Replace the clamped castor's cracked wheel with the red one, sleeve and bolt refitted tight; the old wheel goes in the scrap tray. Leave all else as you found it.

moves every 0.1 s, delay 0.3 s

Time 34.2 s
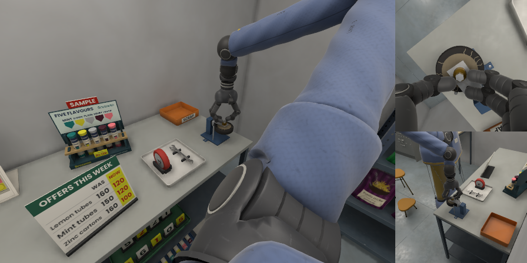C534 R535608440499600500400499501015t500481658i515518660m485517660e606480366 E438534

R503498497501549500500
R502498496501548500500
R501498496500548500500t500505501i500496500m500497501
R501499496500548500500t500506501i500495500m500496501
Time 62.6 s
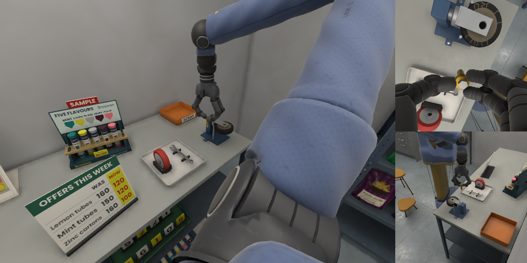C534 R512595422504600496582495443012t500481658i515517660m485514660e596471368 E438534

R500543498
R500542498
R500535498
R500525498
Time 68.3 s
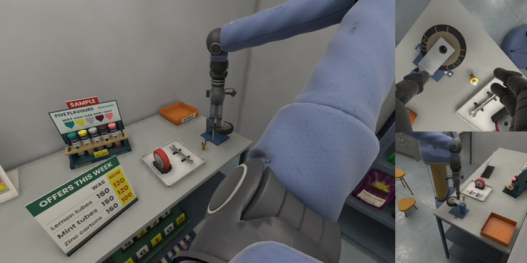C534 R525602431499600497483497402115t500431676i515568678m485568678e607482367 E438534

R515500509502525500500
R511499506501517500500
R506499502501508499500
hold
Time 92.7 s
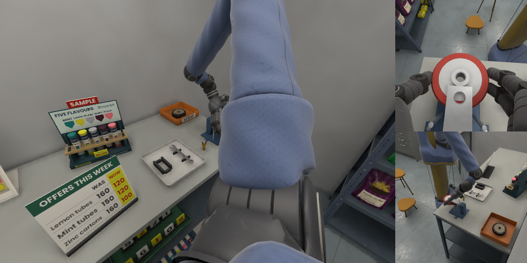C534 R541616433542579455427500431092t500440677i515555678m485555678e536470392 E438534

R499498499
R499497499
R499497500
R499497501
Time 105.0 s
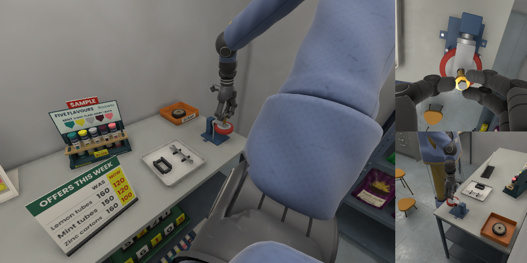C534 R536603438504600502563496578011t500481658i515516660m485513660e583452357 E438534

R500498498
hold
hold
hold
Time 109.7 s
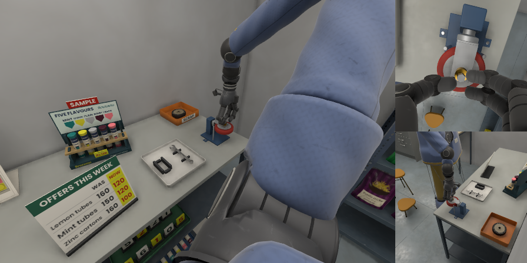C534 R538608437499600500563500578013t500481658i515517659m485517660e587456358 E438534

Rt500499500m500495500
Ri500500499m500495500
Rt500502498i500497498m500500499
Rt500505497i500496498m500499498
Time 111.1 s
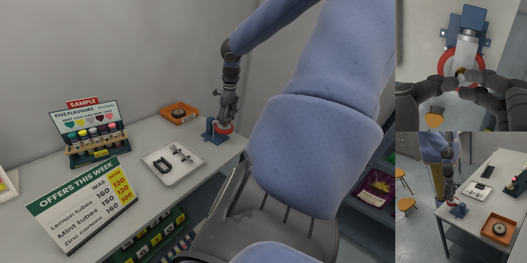C534 R538608437499600501563500578003t500485659i515514661m485506658e587456358 E438534

R498499498500550500500
R497499498500549500500
R497499498500549500500
R497499499500549500500
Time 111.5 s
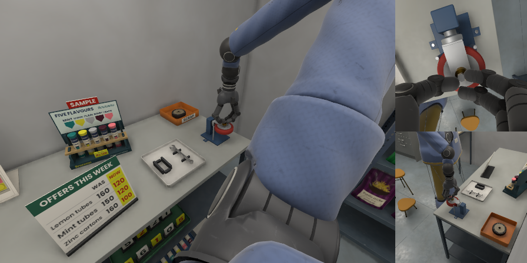C534 R537608437500600500595500531001t500486659i515514661m485505658e593461359 E438534

R498499499500549500500
R498499500501549500500
R498499500501550500500
R498499500500550500500
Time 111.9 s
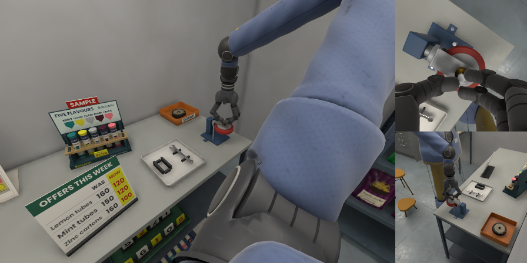C534 R535608437500600500591500458001t500486659i515514661m485505658e599468361 E438534

R498499501500550501500
R499499501500550500500
R500499501500550500500
R500499501500550500500
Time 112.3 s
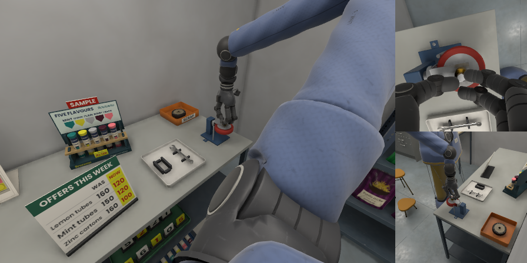C534 R535608437500600501547501412001t500486659i515513661m485505658e604474363 E438534

R500499501500550500500
R501499500500550500500
R501499500501549500500
R502499500501550500500
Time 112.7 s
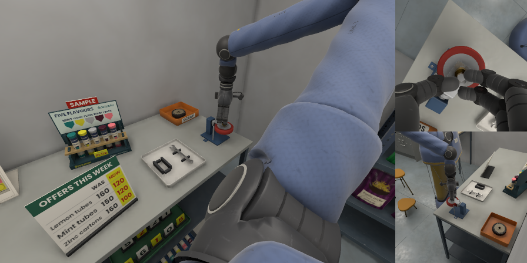C534 R534608439500600500465500406001t500486659i515513661m485505658e607481366 E438534

R502499499500550501500
R502499499500550501500
R502499499500550500500
R502499498500549500500
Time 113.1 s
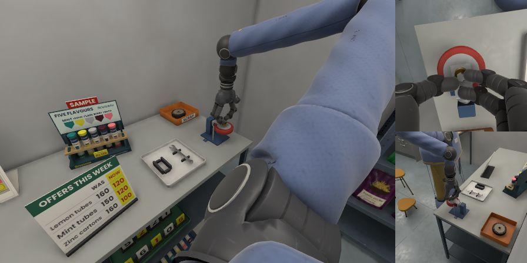C534 R535608440500600501411500455002t500485659i515513661m485505658e611487367 E438534

R502499498500549500500
R502499497500548500500
R501499497500548500500
R501499497501548500500t500506497i500493496
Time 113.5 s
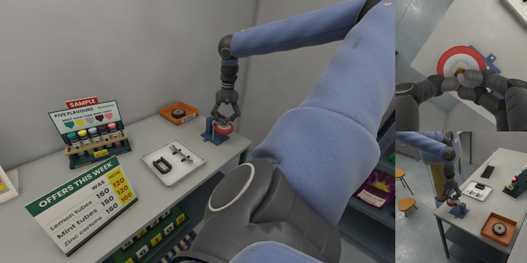C534 R536608440500600500404499528002t500485659i515513661m485505658e614493368 E438534

R500499497501537500500t500503499i500497498
R500499498500520500500t500499500i500501500e499501502
R499500499500501500500t500498500i500502500m500502500e492487500
R498499500500485500500t500497500i500503500m500503500e490484500
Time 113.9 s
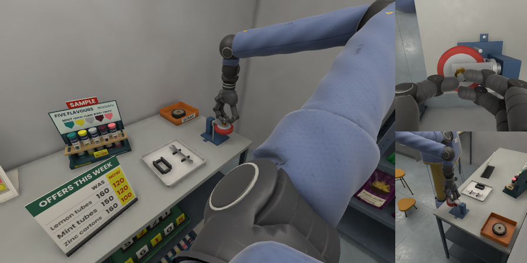C534 R538608439500600500447499585002t500485659i515513661m485505658e617497368 E438534

R499498500500476500500t500496500i500505500m500505500
R499499500500473500500t500495500m500509501
R499499500500469500500t500498500m500508502
R498498501500461500500m500507502
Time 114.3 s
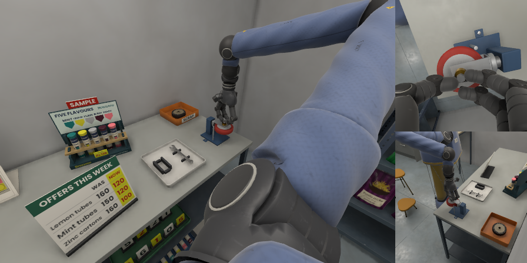C534 R537608439500600500453500588005t500483659i515515661m485507658e615493367 E438534

R498498500500455500500t500501499i500500499
R497498499500452500500
R497498499500452500500
R497498499500452500500
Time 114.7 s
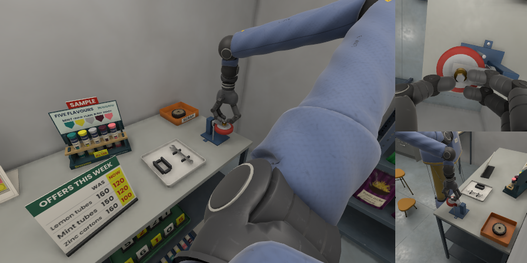C534 R537608440500600500417500556015t500480659i515518661m485516659e613490367 E438534

R497499498500451500500
R497499497500451500500
R498498496500453500500
R498498496500456500500e496496501
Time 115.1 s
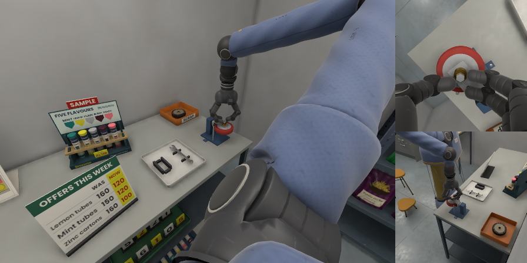C534 R536608440500600500401500487015t500480658i515518660m485517660e609484367 E438534

R499498496500455500500e497498501
R499499496500452500500
R500499496500451500500
R500498496500450500500
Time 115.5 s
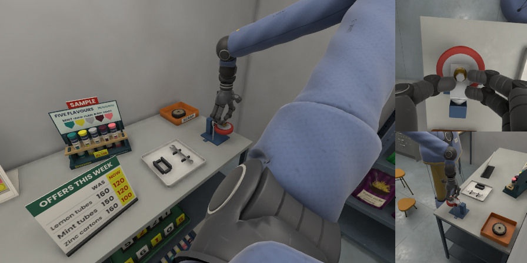C534 R534608439500600501433500426015t500480658i515518660m485517660e606479366 E438534

R501498495500450500500
R501498495500450500500
R502498496500451500500
R502498496500452500500
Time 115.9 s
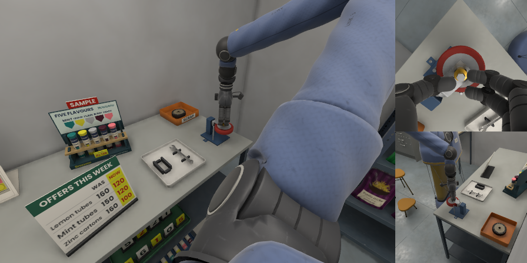C534 R534608438500600501500501400015t500480658i515518660m485517660e602474364 E438534

R503498497500452500500
R503498497500452500500
R504498498500452500500
R504498499500452500500
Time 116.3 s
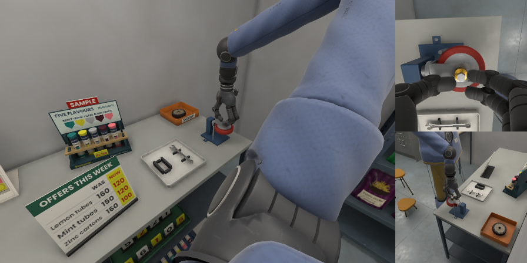C534 R535609437500600501567500426015t500480658i515518660m485517660e598467362 E438534

R504499499499452500500
R503498499500452500500
R503498500500452500500t500505500i500495500m500495500
R503498500500451500500
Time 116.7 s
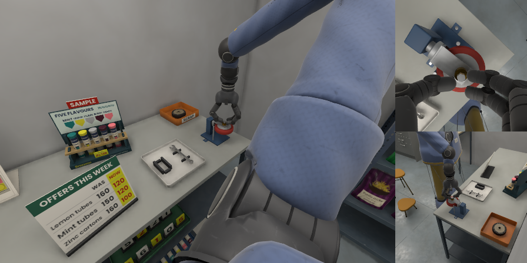C534 R536608436500600501599500490015t500480658i515518660m485517660e592461360 E438534

R503498501500454500500t500505500i500495500m500495500
R502498500500470501500t500501500i500495500m500495500
Rt500498500i500495500m500495500
R501499499500498500500i500500499m500495500
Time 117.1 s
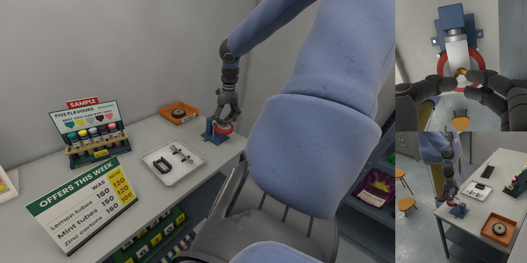C534 R537608437500600500581500559008t500484658i515515660m485514660e584454358 E438534

Rt500502499i500498498m500500499
Rt500505498i500497498m500500499
R500498498t500507497i500495498m500498498
hold
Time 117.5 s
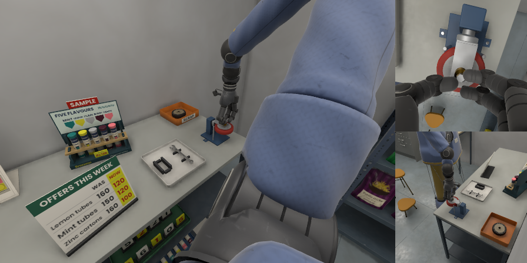C534 R538608437500600500562500578005t500483659i515512661m485509660e581453358 E438534

R500498498500510500500t500506497i500493497
R499498497500529500500t500506497m500498499
R499499497501544500500
R498499497501549501500t500507497
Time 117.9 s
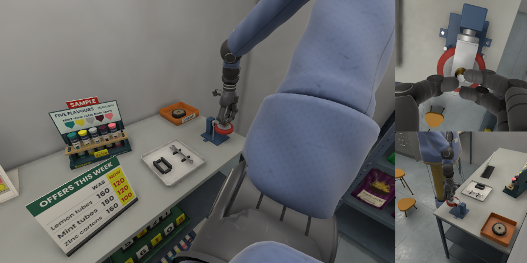C534 R538608437500600500562500578003t500485659i515513660m485507658e581452358 E438534

R498499497500550501500
R497499498500550500500
R497499498500550500500
R497499498500550500500
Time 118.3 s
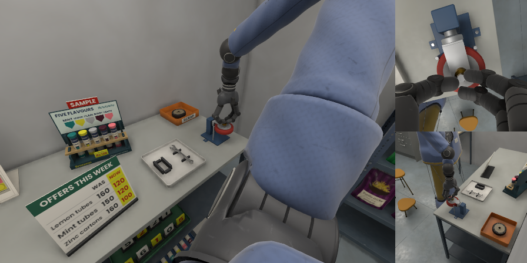C534 R537608437499600501595500532002t500485659i515513661m485505658e588457358 E438534

R497499499500550500500
R497499499500550500500
R498499500500550500500
R498499500500550500500
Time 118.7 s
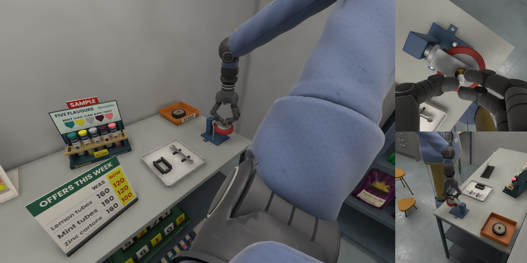C534 R535608437499600501591501459001t500486659i515513661m485505658e595464360 E438534

R498499500500550500500
R499499500500550500500
R499499500500550500500
R500500501500550500500
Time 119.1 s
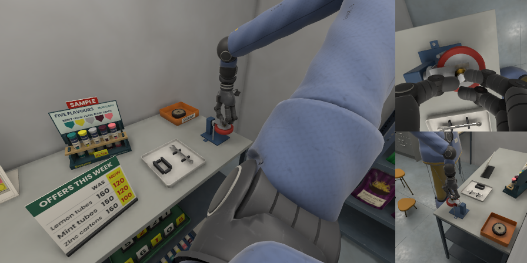C534 R534608437500600501538501408001t500486660i515513661m485505658e600471363 E438534

R500500501500550500500
R501500500500550500500
R501500500500549500500
R501500500500550500500
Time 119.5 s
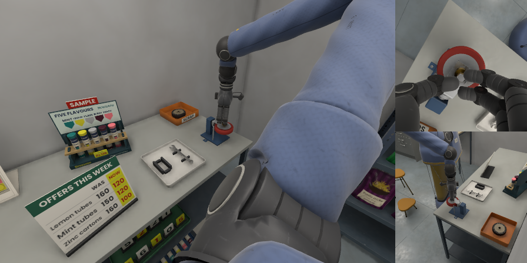C534 R534608439500600500465500406001t500486660i515513661m485505658e605478365 E438534

R502500500501550500500
R502500499501550500500
R502500499500550500500
R502500498500549501500
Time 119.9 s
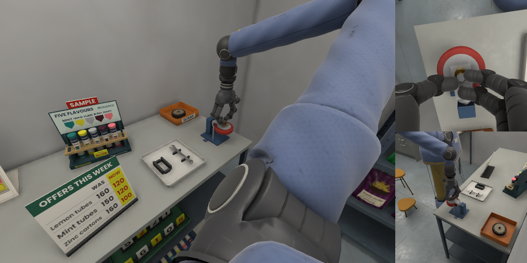C534 R535608440500600500411500455001t500485660i515513661m485505658e609484367 E438534

R502500498500549500500
R501500497500548500500
R501500497501548500500
R501500497501548500500t500506496
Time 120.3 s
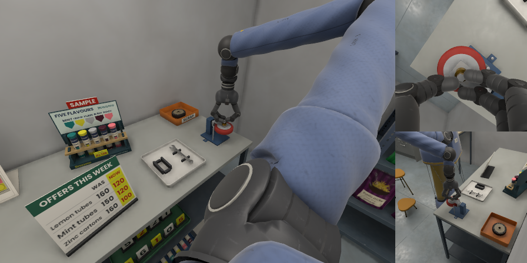C534 R536608440500600500402500519001t500486660i515513661m485505658e613490367 E438534

R501500497500537500500t500503498i500496498
R500500498500520500500t500499500i500499500e498499501
R499499499500496500500t500498500i500502500m500502500
R498499500500470500500t500497500i500504500m500503500
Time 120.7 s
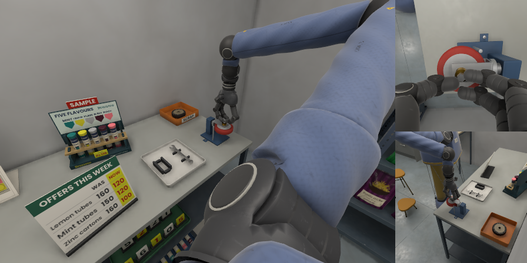C534 R538608439500600501447499585001t500486660i515513661m485505658e616495367 E438534

R497499501500456500500t500496500i500505500m500505500
R497499501500452500500t500495500i500504500m500509501
R497498501500451500500t500497500m500508502e489487502
R498498500500451500500t500499499i500500499m500507502
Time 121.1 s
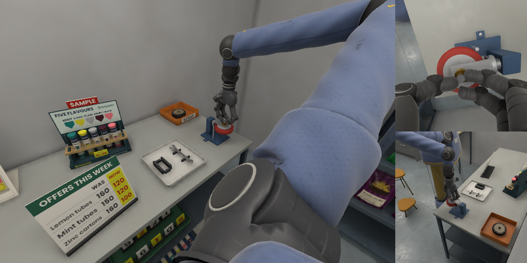C534 R537608439500600500444499583005t500484660i515515661m485507657e615493367 E438534

R497498499500452500500t500501499
R497498498500452500500
R497499498500451500500
R497499497500450500500
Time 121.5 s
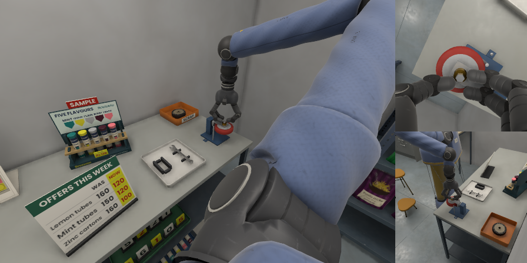C534 R536609440500600500403500525015t500480659i515518661m485515659e611487367 E438534

R498498497500449500500
R498498496500449500500
R498498495500450501500
R500498495500450500500
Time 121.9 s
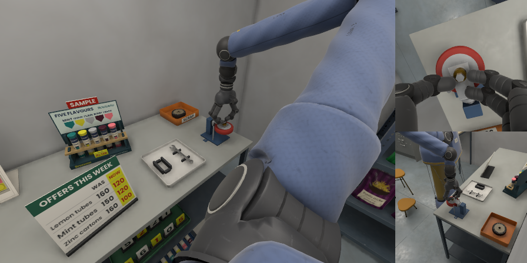C534 R535609440500600500412500453015t500480659i515518660m485517660e606481366 E438534

R501498496500450500500
R500499496500450500500
R501499496500450500500
R502498495500449500500e486484496
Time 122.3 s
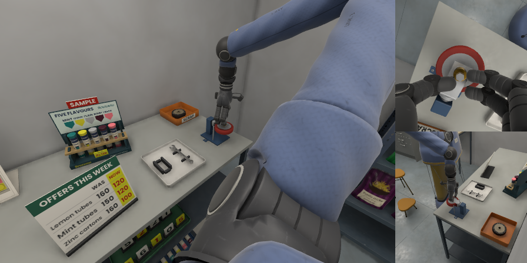C534 R534609438500600500468500405015t500480659i515518660m485517660e602474364 E438534

R502498495500450500500e486484496
R502497496500451501500e487486497
R503498497500451501500e487488498
R504499498500452500500
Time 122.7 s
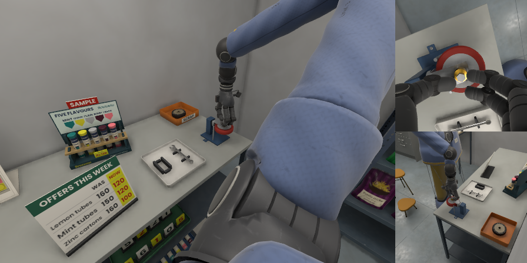C534 R534609437500600500542500409015t500480659i515518660m485517660e596467362 E438534

R504499498500452500500
R504498499500452500500
R503498499500452500500
R504498499500451500500t500502500i500498500m500499501
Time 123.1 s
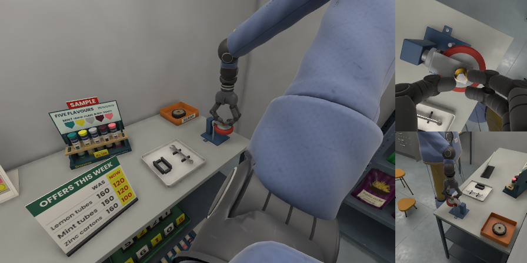C534 R535609436500600500592500461015t500480659i515518660m485517660e590460360 E438534

R504498500500451500500t500506500i500495500m500496501
R503498501500450500500m500495500
R502498501500459500500t500504500i500495500m500495500
R501498500500479501500t500499500i500495500m500495500
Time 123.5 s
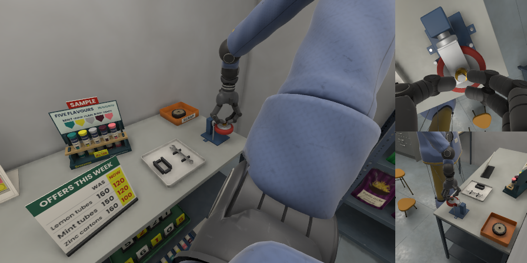C534 R537609436500600500594500533014t500481659i515517660m485517660e583454358 E438534

R501498499i500499500m500495500
Rt500500499i500499499m500498500
Rt500503498i500498498m500499499
R499498498500510500500t500505497i500496497m500499498
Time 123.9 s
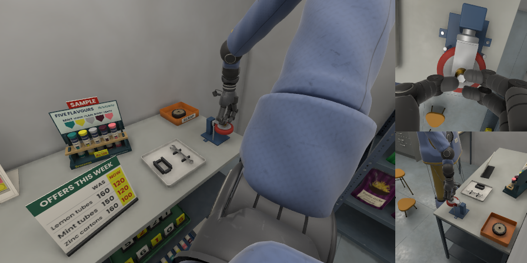C534 R538609437500600500563500578005t500485659i515513661m485512660e577450358 E438534

R499498497500529500500t500507497i500494497m500497498
R498499497501544500500t500505497i500494497m500498498
R498499497501550500500t500506497
R498499497500550500500
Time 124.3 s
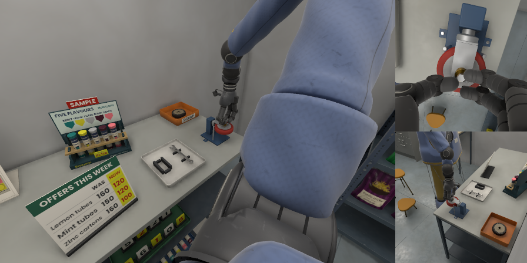C534 R538609437499600500567500574004t500485658i515513661m485509659e577450358 E438534

R497499498500550500500i500492496m500499500
R497499498500550500500
R497499498500550500500
R497499499500550500500
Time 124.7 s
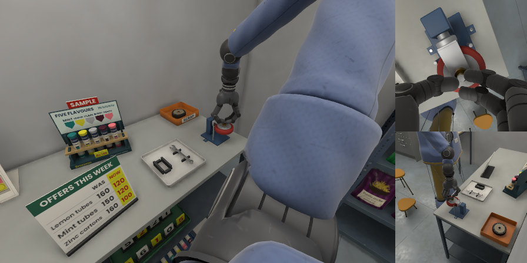C534 R536609437499600501599501514002t500485659i515513661m485507657e586455358 E438534

R497499499500550500500
R498499500500550500500
R498499500500550500500
R498499500500550500500
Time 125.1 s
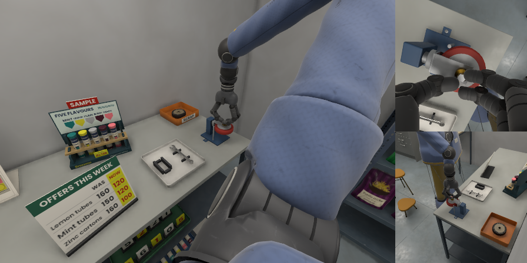C534 R535609437500600501582501443002t500485659i515513661m485506658e593462360 E438534

R499499501500550501500
R499499501500549501500
R500499501500550500500
R500499501500550500500
